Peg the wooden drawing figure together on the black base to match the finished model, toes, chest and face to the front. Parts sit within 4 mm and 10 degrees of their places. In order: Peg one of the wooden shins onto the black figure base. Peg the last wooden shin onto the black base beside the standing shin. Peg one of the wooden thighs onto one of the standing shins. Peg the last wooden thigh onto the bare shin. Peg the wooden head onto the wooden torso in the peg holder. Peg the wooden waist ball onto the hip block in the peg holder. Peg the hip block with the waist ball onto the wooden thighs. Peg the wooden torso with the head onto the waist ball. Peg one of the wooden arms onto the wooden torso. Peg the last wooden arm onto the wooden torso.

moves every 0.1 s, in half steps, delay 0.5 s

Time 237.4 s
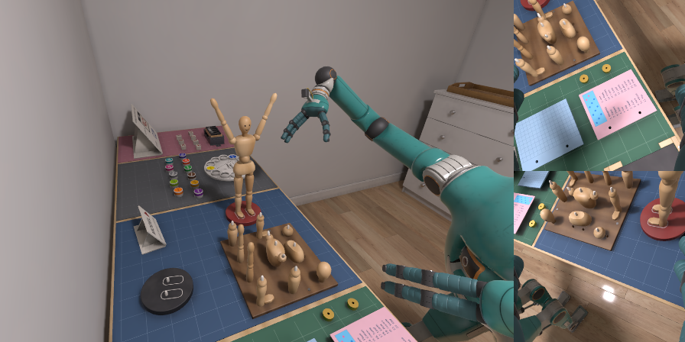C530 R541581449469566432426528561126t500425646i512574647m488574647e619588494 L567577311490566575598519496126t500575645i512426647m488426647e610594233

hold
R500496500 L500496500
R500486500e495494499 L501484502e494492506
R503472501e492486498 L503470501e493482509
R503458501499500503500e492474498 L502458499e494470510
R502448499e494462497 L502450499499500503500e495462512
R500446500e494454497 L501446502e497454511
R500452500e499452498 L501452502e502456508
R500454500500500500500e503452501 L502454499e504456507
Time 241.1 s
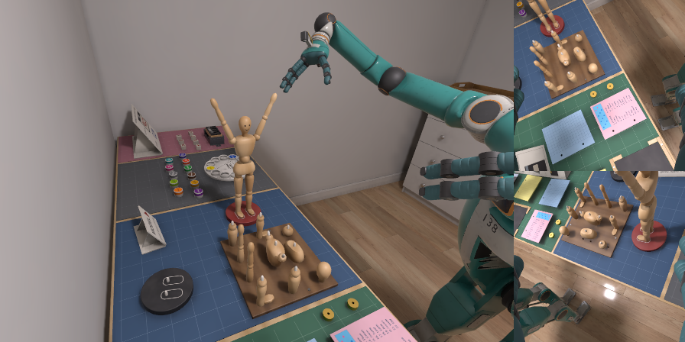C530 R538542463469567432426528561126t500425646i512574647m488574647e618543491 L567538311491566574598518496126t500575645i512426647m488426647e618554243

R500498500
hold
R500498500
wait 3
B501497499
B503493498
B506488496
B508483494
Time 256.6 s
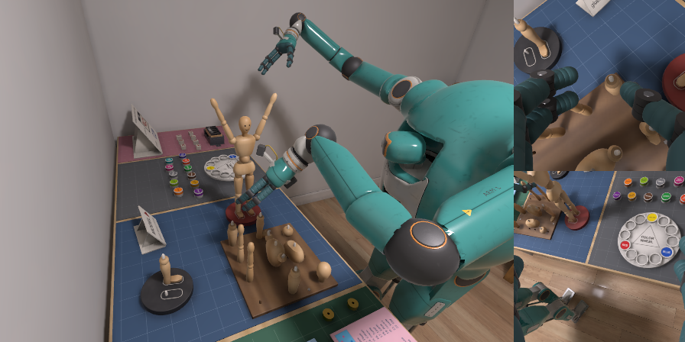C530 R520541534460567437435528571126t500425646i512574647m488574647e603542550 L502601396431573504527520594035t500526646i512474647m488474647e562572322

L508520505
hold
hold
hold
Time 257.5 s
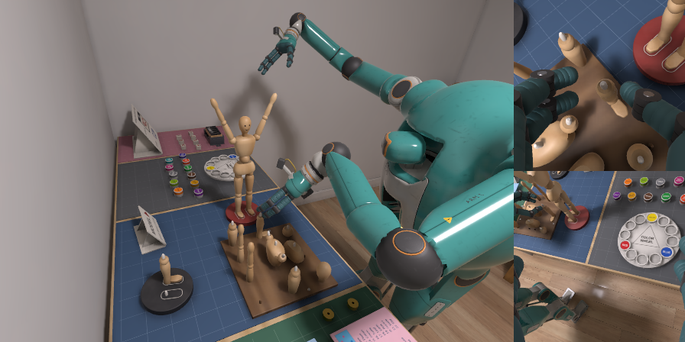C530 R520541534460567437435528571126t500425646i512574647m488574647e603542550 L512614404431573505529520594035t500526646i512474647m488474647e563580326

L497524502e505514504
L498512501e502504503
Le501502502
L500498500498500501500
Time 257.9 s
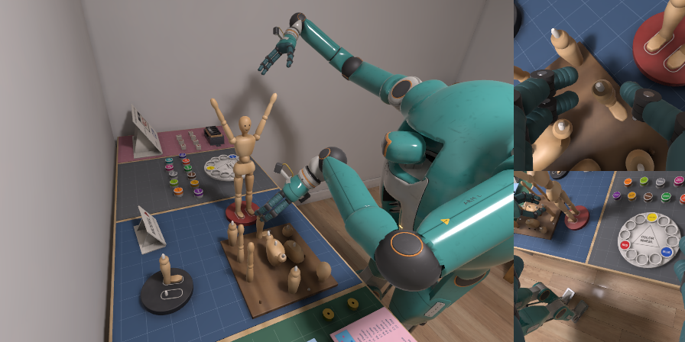C530 R520542534460567437435528571126t500425646i512574647m488574647e603542550 L510620404431573505529520594035t500526646i512474647m488474647e564583328

hold
L500500500
Lt500495500i500505500m500504500
Lt500494500i500506500m500505500
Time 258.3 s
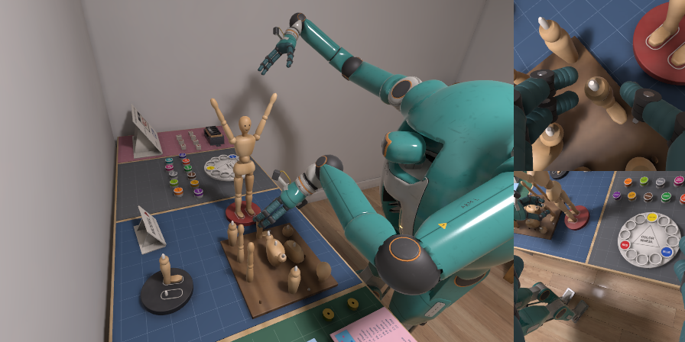C530 R520541534460567437435528571126t500425646i512574647m488574647e603542550 L509623405431573505529520594035t500526646i512474647m488474647e565585328

Lt500494500i500506500m500505500
Lt500494500i500506500m500505500
Lt500494500i500506500m500505500
Lt500494500i500506500m500505500
Lt500494500i500506500m500505500
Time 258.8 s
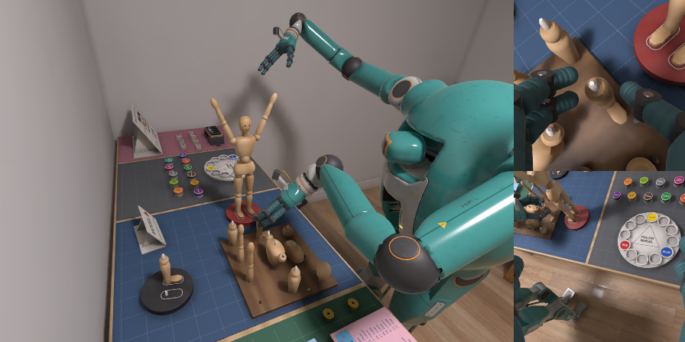C530 R520541534460567437435528571126t500425646i512574647m488574647e603542550 L510623405431572505529521593031t500524646i512476647m488476647e565585328

Li500507500m500505500
Lt500497499i500503499m500501500
Lt500497498i500503498m500501499
L500498500
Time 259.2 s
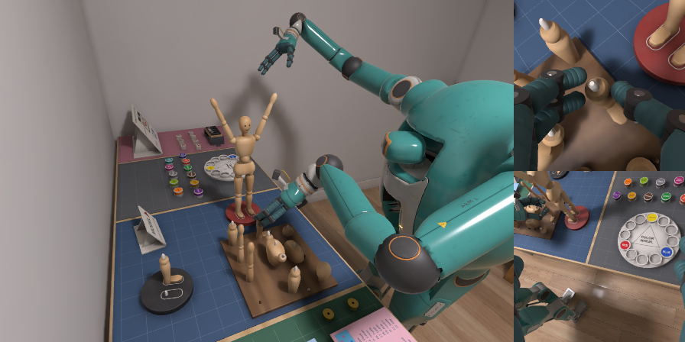C530 R520541534460567437435528571126t500425646i512574647m488574647e603542550 L509623405431572505529521593017t500517646i512483647m488482647e565585328

L500488500
L499472498
L495452496
L493436492
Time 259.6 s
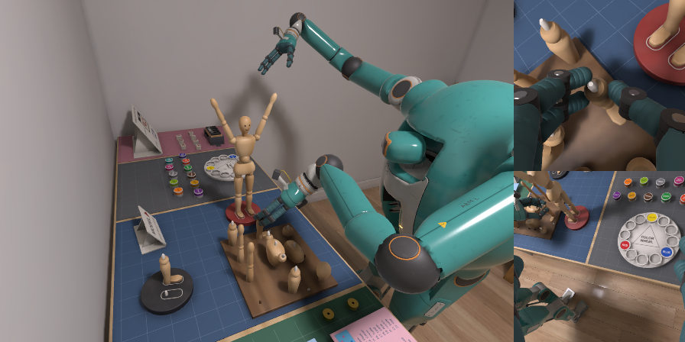C530 R520541534460567437435528571126t500425646i512574647m488574647e603542550 L510623405431572505529521593013t500515647i512486648m488484647e565585328

L487416487
L482402481500502500500
L477396476
L475402473e489448486
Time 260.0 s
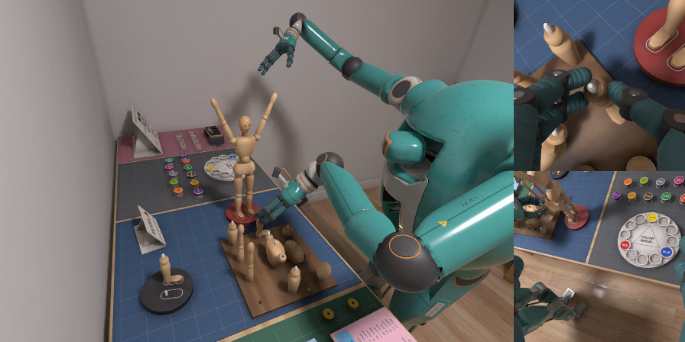C530 R520541534460567437435528571126t500425646i512574647m488574647e603542550 L509619404431572505529521593013t500515646i512486647m488484647e564582328

L469416467499502498500e498456480
L461440458499506498500e504464472
L448464443500508500500
L436494431500510500500
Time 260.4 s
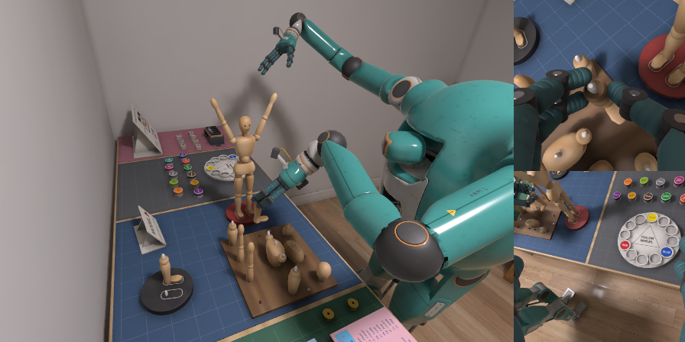C530 R520541534460567437435528571126t500425646i512574647m488574647e603542550 L506601401431572505530521593013t500515646i512486647m488484647e560570325

L428506422500510500500
L427514420500512500500
L426518418498512501500
L427522420498512501500
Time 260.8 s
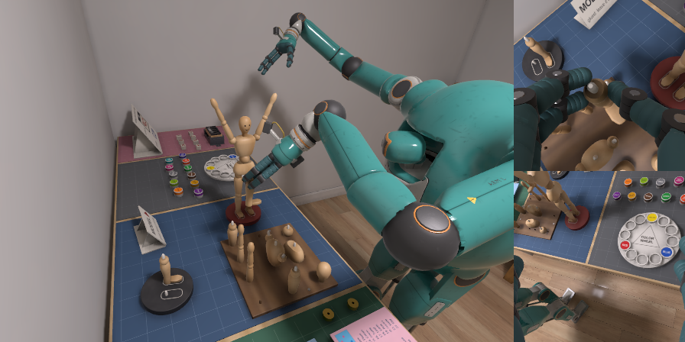C530 R520541534460567437435528571126t500425646i512574647m488574647e603542550 L499585393432573507533521592013t500515646i512486647m488484647e561562319

L429532423500510500500
L434544427500510500500
L445564437500508500500
L452578447498506501500
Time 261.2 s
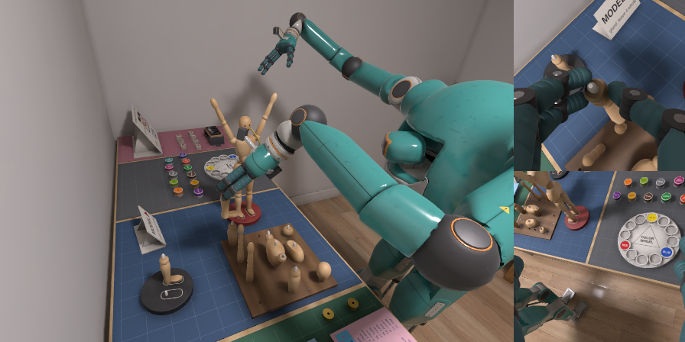C530 R520541534460567437435528571126t500425646i512574647m488574647e603542550 L483586377433573513540521589013t500515646i512486647m488484647e566562310

L462584460
L474578471501502502500
L483562480
L487542487
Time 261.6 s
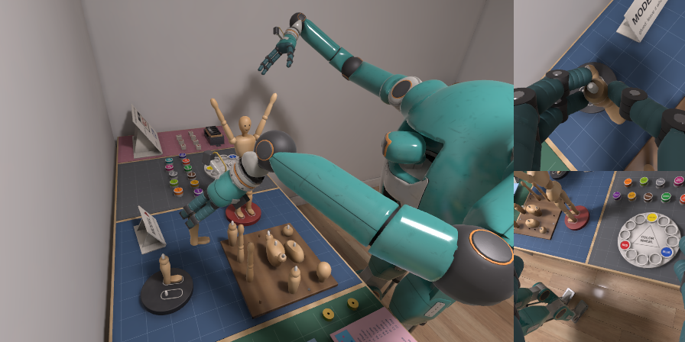C530 R520541534460567437435528571126t500425646i512574647m488574647e603542550 L468594361434573518547521586013t500515646i512486647m488484647e568564309

L494520494498500501500
L499508498
hold
hold
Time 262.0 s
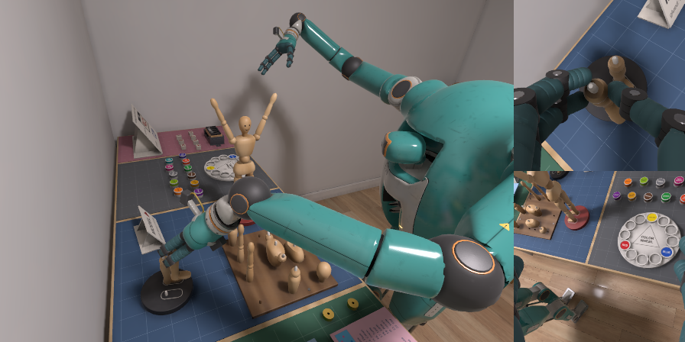C530 R520542534460567437435528571126t500425646i512574647m488574647e603542550 L461611353434573519549521585013t500515646i512486647m488484647e568571311

L490502503501496497500
L481504507501494497500
L477506509501494497500
L478508506501494497500
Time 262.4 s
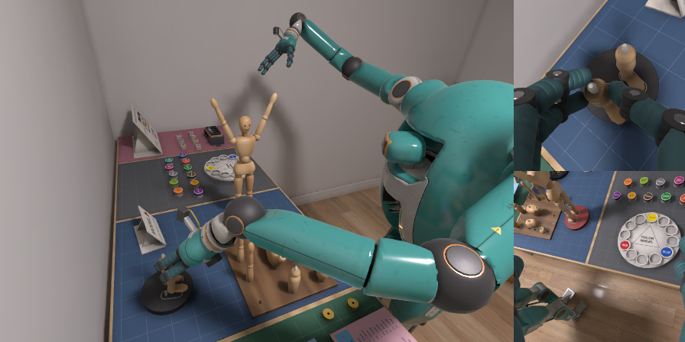C530 R520541534460567437435528571126t500425646i512574647m488574647e603542550 L459615352434573519549522585013t500515646i512486647m488484647e567572312

L486510504
L495512503
L500512500500498500500
L502514499
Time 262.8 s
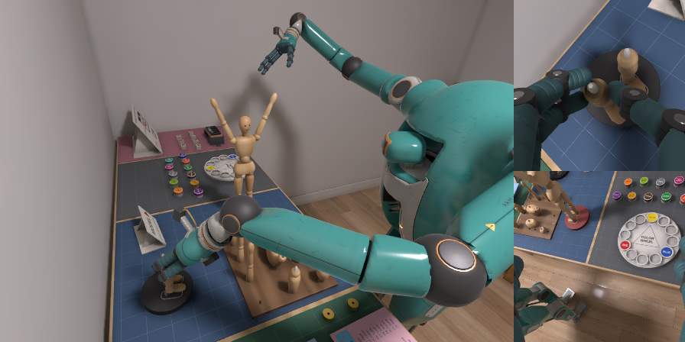C530 R520541534460567437435528571126t500425646i512574647m488574647e603542550 L457616353434574517547521586013t500515646i512486647m488484647e565571317

L500512500
L500512500
L500512500
L500510500
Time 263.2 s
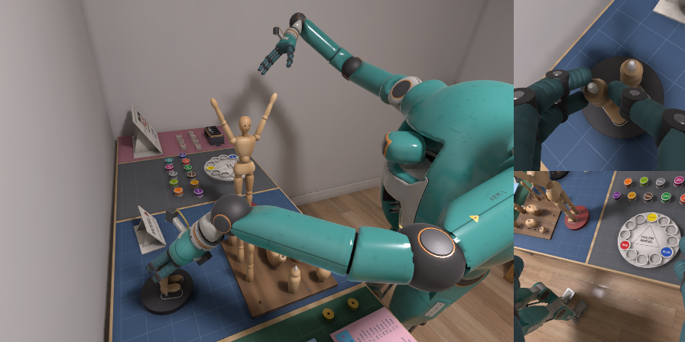C530 R520541534460567437435528571126t500425646i512574647m488574647e603542550 L454618353435574516545520587013t500515646i512486647m488484647e563572320

hold
hold
hold
Lt500499500i500501500
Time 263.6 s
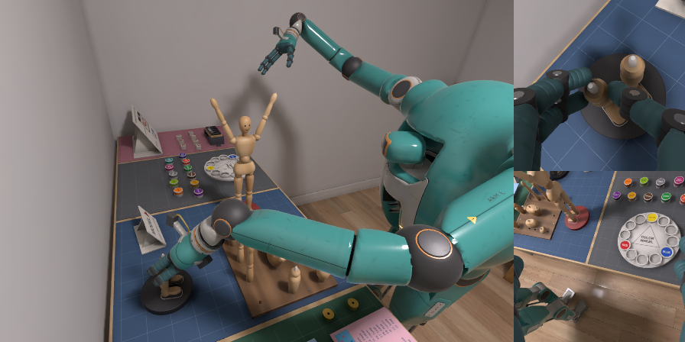C530 R520541534460567437435528571126t500425646i512574647m488574647e603542550 L454621353435574516544520587013t500515646i512486647m488484647e563573320

Lt500499500i500501500m500501500
L500496500t500502500i500498500m500498500
L502494499t500503500i500497500m500497500
L506486499t500504500i500496500m500495500
L513478499t500508500i500492500m500492500
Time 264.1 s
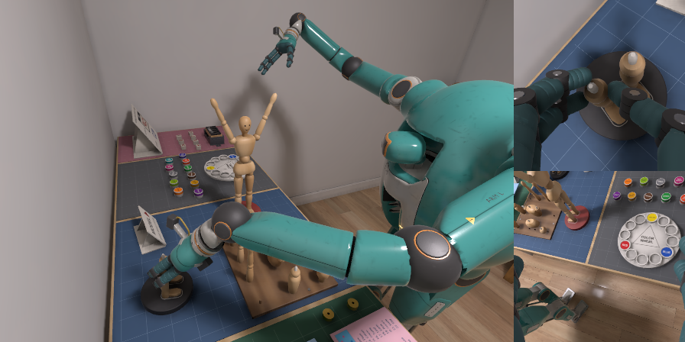C530 R520541534460567437435528571126t500425646i512574647m488574647e603542550 L454622353435574516544520587013t500515646i512486647m488484647e563573320

L521468504500498500500t500512500i500488500m500489500
L529464511500492500500t500510499i500490499m500492500e514496476
L533468529500484500500
L537474548503478501500
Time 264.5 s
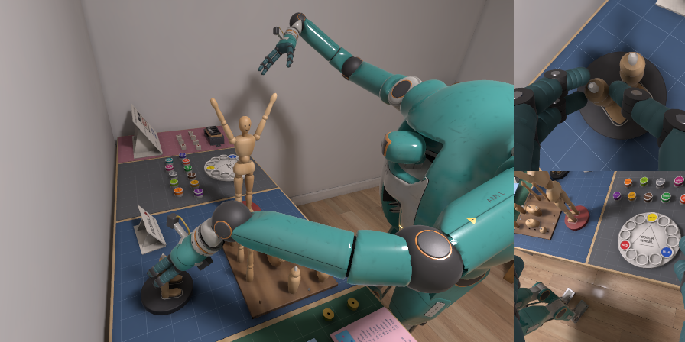C530 R520542534460567437435528571126t500425646i512574647m488574647e603542550 L455620353435574516544520587019t500518646i512483647m488481647e564573319

L546478566503472501500t500501500
L553474573503466501500
L555470577503462501500
L555472577503462501500
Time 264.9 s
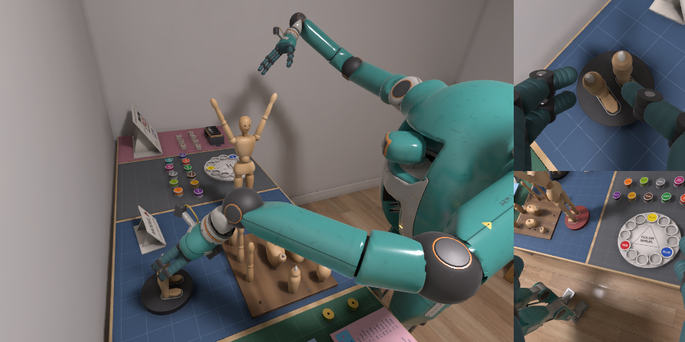C530 R520541534460567437435528571126t500425646i512574647m488574647e603542550 L461613356434574512539520590040t500529645i512472647m488471647e566572315

L555474577501462502500
L554474575503464501500
L554476575503464501500e467468566
L552484572503466501500e465446567
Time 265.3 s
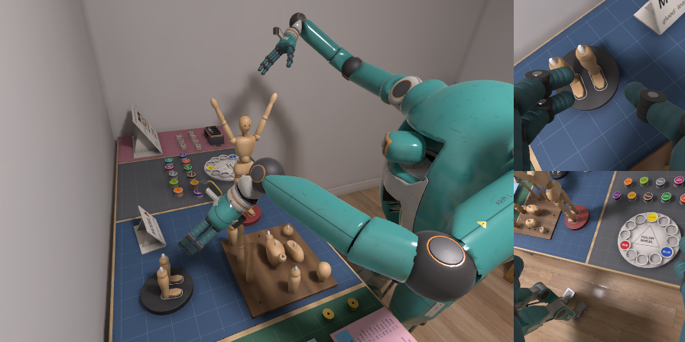C530 R520541534460567437435528571126t500425646i512574647m488574647e603542550 L472608370433574498517518597042t500530645i512471646m488471647e564572319

L543498561503470501500e472450563
L533518548502476499500e481466555
L522544533502484499500e488482542
L513558522500490500500e492490530
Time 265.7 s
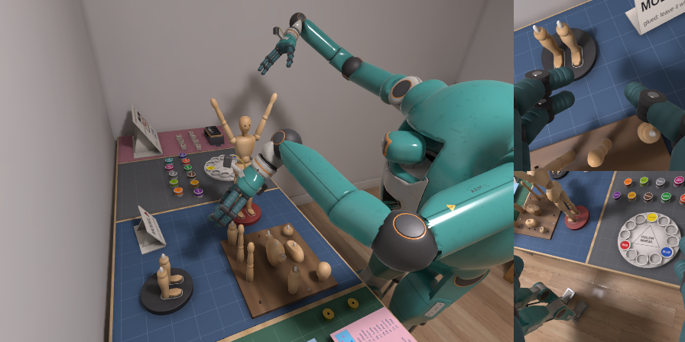C530 R520542534460567437435528571126t500425646i512574647m488574647e603542550 L484602386435573481490517598042t500530645i512471646m488471647e558570332

L505554509500494500500e497494518
L500540504e501502509
L497522499
hold
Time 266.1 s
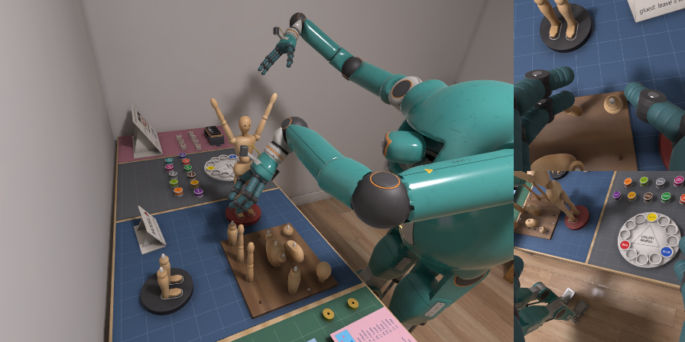C530 R520542534460567437435528571126t500425646i512574647m488574647e603542550 L491606397439573470472516595042t500530645i512471646m488471647e554562344

hold
hold
L497510499
L495522499
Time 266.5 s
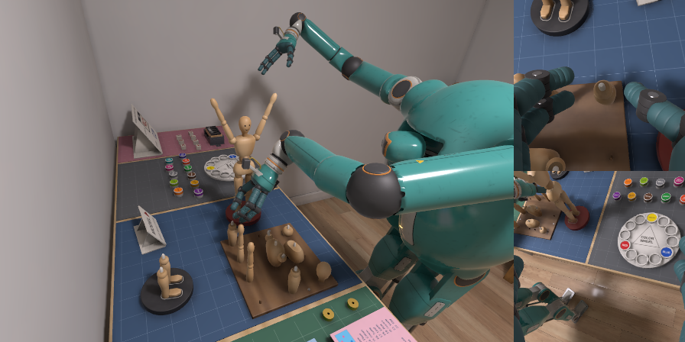C530 R520541534460567437435528571126t500425646i512574647m488574647e603542550 L492615398440573468470516594042t500530645i512471646m488471647e553562346

L491536496
L491542496
L492544498
L496540500
L497532499
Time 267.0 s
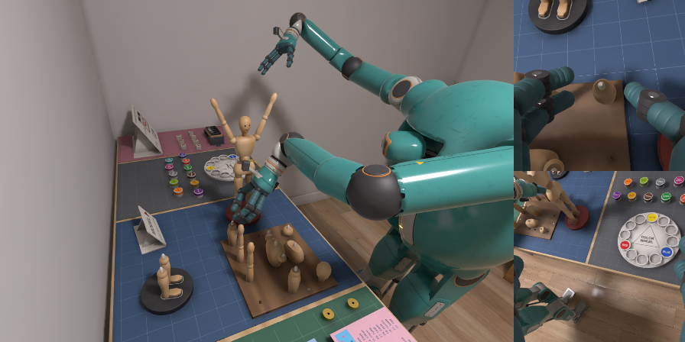C530 R520541534460567437435528571126t500425646i512574647m488574647e603542550 L492617398440573468470516594042t500530645i512471646m488471647e554564347

L499526498
hold
L500504500
hold
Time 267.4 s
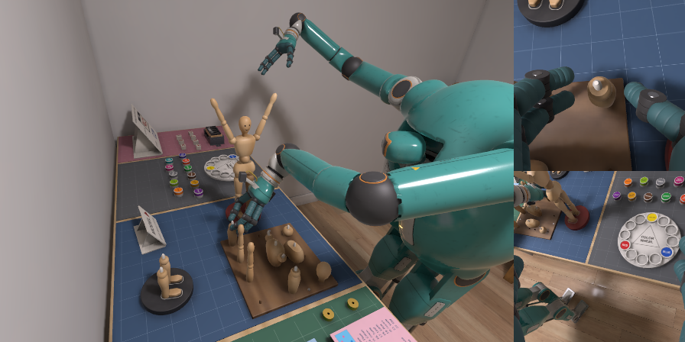C530 R520541534460567437435528571126t500425646i512574647m488574647e603542550 L490625397440573468470516594042t500530645i512471646m488471647e554568348

hold
Lt500496500i500504500m500505500
Lt500495500
Lt500495500i500504500m500506500
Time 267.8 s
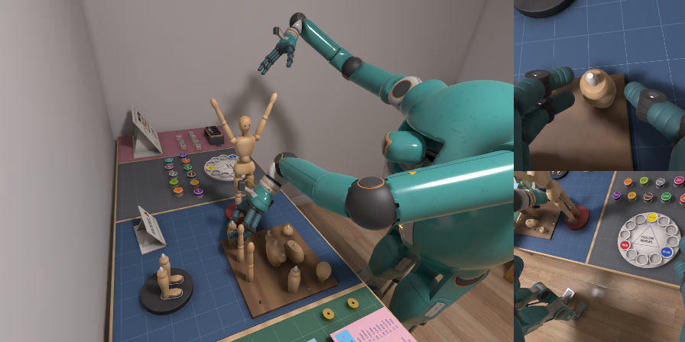C530 R520541534460567437435528571126t500425646i512574647m488574647e603542550 L489630397440573468470516594042t500530645i512471646m488471647e555570348

Lt500495500i500504500m500506500
Lt500495500i500504500m500505500
Lt500495500i500504500m500506500
Lt500495500i500504500m500506500
Lt500498500i500504500m500502500
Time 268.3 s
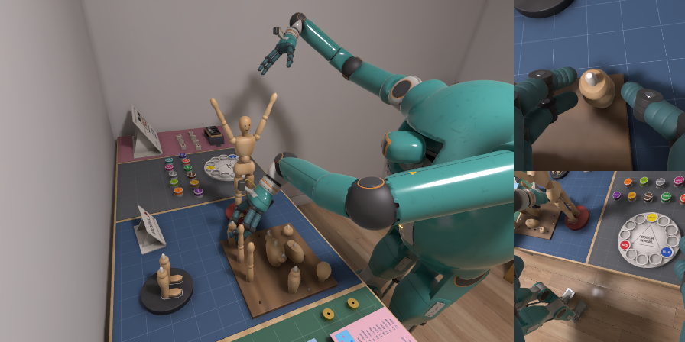C530 R520541534460567437435528571126t500425646i512574647m488574647e603542550 L489630397440573469470516594034t500526645i512475646m488475647e555570348

Lt500501500i500504500m500500499
Lt500498499i500499500m500503499
L500498500t500496499i500499500m500504499
L500488500
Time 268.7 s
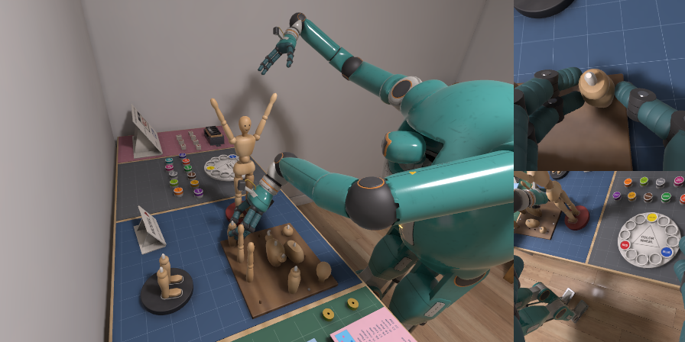C530 R520541534460567437435528571126t500425646i512574647m488574647e603542550 L489630397440573469470516594024t500521646i512479646m488481647e555570348

L501472502i500501499
L503454505
L507440508i500501500
L508426509
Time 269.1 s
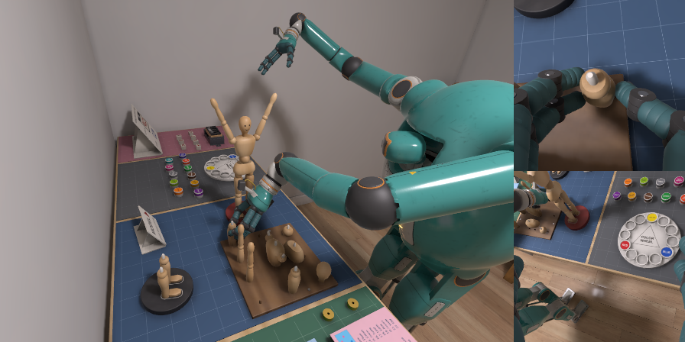C530 R520541534460567437435528571126t500425646i512574647m488574647e603542550 L489629397440573469470516594023t500521646i512480647m488481647e555570348

L506422506500502500500
L495432491500506500500
L480450470499508498500
L461468446499512498500
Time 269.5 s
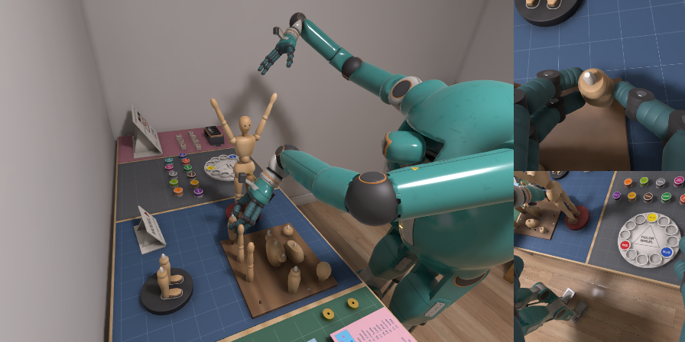C530 R520541534460567437435528571126t500425646i512574647m488574647e603542550 L490620398440573469470516594023t500520646i512480646m488481647e554565348

L447480427500516500500
L439486413500518500500
L438488411500518500500
L442490418500516500500
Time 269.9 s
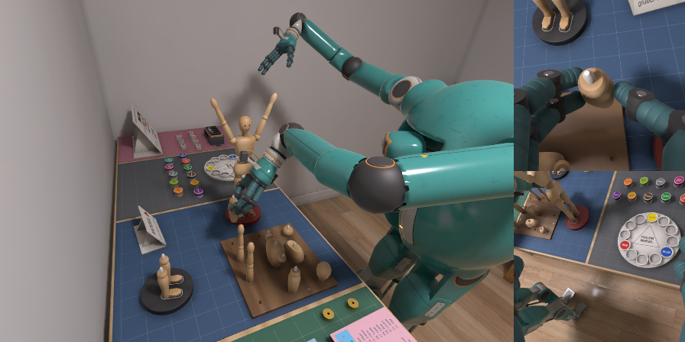C530 R520542534460567437435528571126t500425646i512574647m488574647e603542550 L489606396439573471474516595023t500520646i512480647m488481647e553557343

L448492428500514500500
L461492446500512500500
L474496464500508500500
L487498482
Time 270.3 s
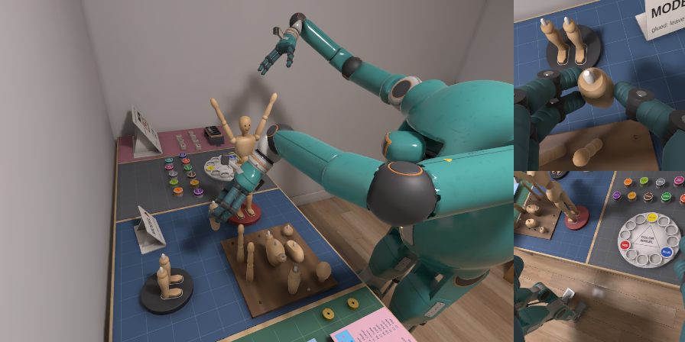C530 R520541534460567437435528571126t500425646i512574647m488574647e603542550 L476602379436574478486516598023t500520646i512480647m488481647e556553329

hold
hold
hold
L489502497498500501500
